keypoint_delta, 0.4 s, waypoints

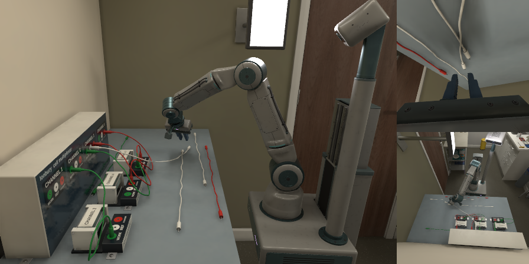R -61 442 1231, 20 78 59, -95 1 31, 20. Base. Camera 530, 1 32 95, 100 -2 0

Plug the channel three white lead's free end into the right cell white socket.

R527577550487483528485482519
